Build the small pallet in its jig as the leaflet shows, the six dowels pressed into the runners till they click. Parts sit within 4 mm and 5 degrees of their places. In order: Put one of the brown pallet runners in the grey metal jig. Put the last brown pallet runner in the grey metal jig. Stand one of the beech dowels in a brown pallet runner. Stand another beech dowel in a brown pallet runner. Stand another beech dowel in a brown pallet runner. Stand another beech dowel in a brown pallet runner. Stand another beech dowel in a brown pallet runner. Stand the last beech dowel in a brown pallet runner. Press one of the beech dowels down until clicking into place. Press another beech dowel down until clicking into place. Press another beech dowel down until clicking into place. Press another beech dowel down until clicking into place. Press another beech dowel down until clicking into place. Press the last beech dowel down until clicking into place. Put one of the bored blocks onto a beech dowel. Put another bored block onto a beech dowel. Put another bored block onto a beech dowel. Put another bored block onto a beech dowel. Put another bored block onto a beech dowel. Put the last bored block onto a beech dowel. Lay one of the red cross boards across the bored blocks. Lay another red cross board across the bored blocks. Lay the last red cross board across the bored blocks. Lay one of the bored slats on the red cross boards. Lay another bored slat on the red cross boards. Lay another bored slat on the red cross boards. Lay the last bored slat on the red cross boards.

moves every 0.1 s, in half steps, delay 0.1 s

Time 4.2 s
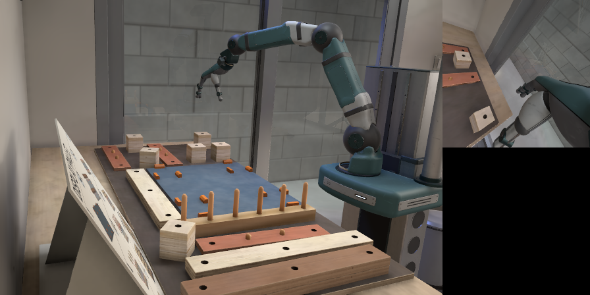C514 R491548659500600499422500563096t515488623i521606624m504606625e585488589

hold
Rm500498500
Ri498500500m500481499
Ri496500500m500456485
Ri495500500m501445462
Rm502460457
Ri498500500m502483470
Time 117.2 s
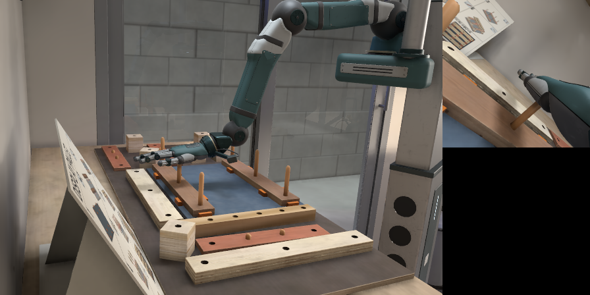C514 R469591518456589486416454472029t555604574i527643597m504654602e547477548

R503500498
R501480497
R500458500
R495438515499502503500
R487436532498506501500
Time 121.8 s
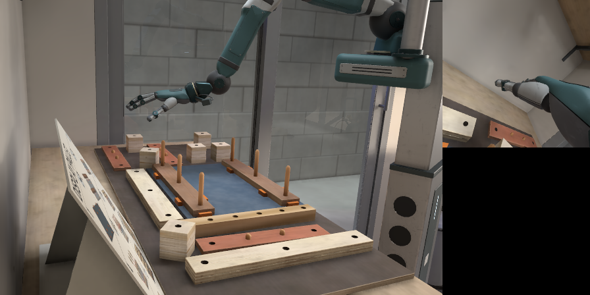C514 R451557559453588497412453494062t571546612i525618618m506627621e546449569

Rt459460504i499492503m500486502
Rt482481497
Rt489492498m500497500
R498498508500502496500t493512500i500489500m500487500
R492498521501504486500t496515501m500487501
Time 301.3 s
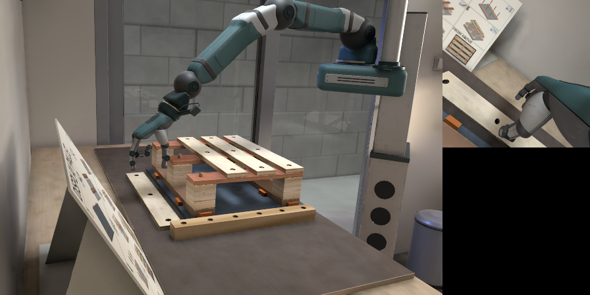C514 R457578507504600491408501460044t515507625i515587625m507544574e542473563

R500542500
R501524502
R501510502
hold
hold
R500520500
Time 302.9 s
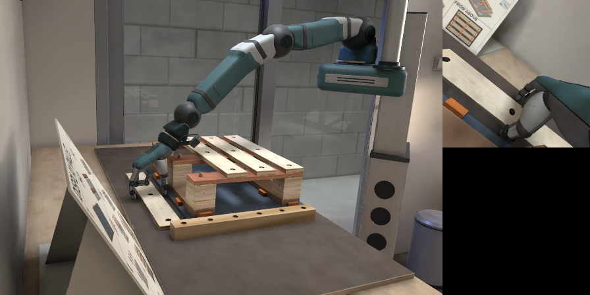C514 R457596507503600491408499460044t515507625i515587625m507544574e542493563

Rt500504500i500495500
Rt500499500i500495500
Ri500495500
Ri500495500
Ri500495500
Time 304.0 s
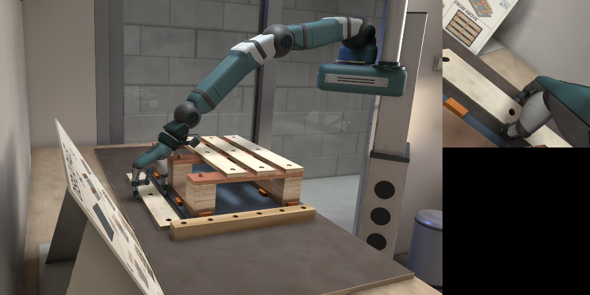C514 R457596507503600491408499460035t515509624i515574625m507544572e542493563

R500478500m500500497
R500458500m500500497
R500436500t501515499i502486497m500500497
R501426502
R501420502m500500497
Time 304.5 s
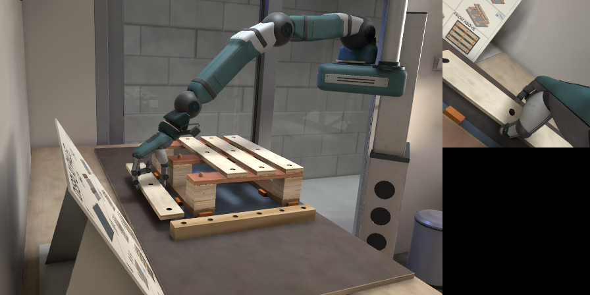C514 R457587506503600491408499460035t515509624i515574626m507544567e541484562

R501420502
R505418504m500500497
R513418510
R532426530
R553440547502500499500m500501499
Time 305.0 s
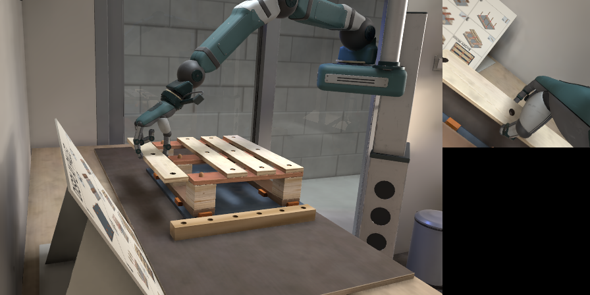C514 R459567508503600491408499460035t515509624i516574625m507544563e543464563

R567462560503500501500
R570482560
R555506548503500498500
R536522532
R518520515
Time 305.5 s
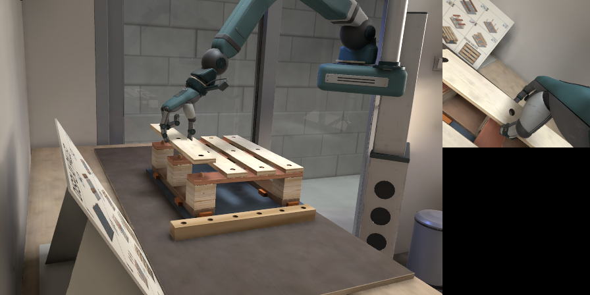C514 R474561522502600492408499461035t515509624i516574625m507545563e548443569

hold
hold
hold
R497516499
R493530497501502497500
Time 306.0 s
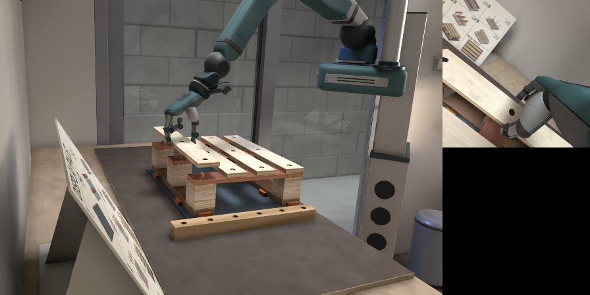C514 R476563523503600493408500460035t515509624i516574625m507545563e548443569

R493532497
R497524499t503515499i501487497
R500520500500500500500
R501520502
R501514502
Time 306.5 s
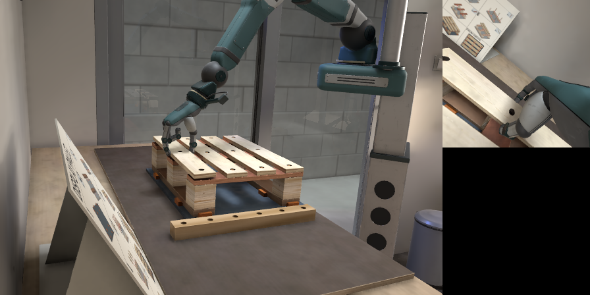C514 R475570522504600493408501461035t516509624i515574625m507545563e546449568

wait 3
Rt501511499i501490498
Rt500504500i500497500
Rt500499500i500501500
Rt500497500i500503500
Rt500495500i500504500
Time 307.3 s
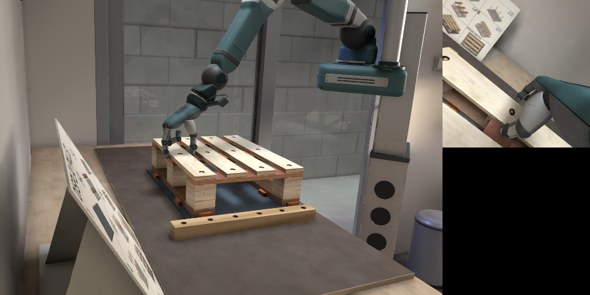C514 R475572522504600493408501461037t515508624i515576625m507545563e545450567

Rt500491500i500515500m500499505
Rt500496500i500512500m500499506
Rt500501500m500500506
R500496500i500501500m500500506
R500478500m500500505
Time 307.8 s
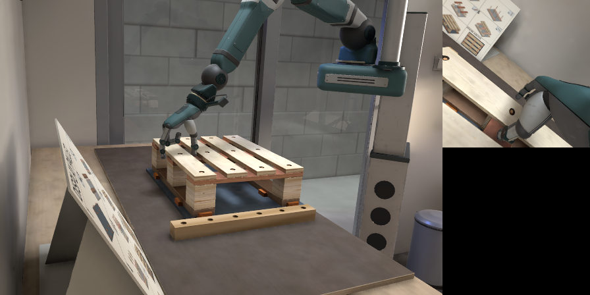C514 R475572522504600493408501461049t515503624i515589625m507544569e545450567

R501458502m499500504
R506440506
R516432511m500500501
R536428520
R556430534
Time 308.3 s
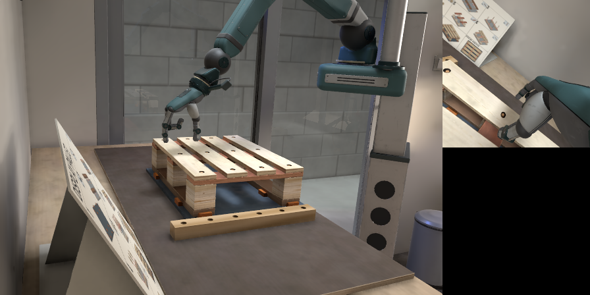C514 R477559524504600493408501461047t515504625i515589625m506544574e549441569

R567434541
R571436543
R570440541
R564446538
R549458531
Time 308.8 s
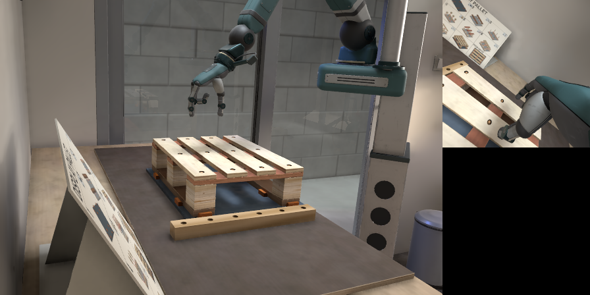C514 R494542534503600493408500461047t515504625i515589625m506544574e562421577

R534470521501502497500
R519484512
hold
R500500500500500500500
hold
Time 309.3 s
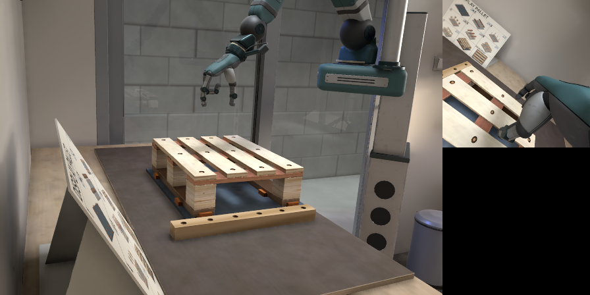C514 R500537538504600493407501462047t515504625i515589625m506544574e569413581

hold
hold
hold
hold
hold
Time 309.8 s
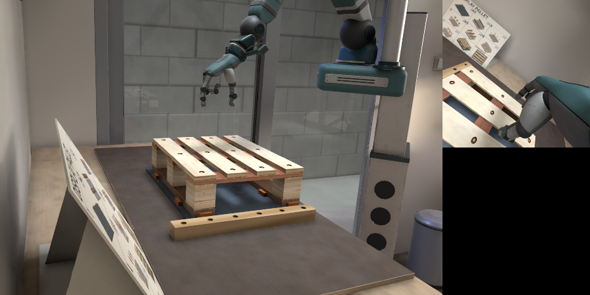C514 R500537538504600493407501462047t515504625i515589625m506544574e569413581

hold
hold
hold
hold
hold
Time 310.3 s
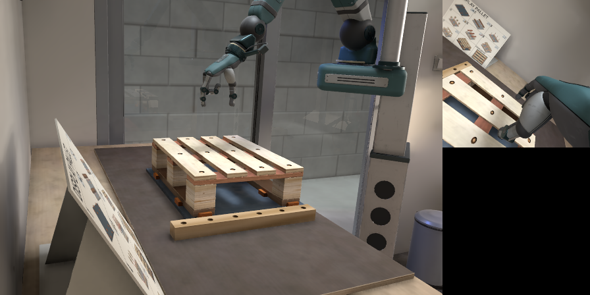C514 R500537538504600493407501462047t515504625i515589625m506544574e569413581

done
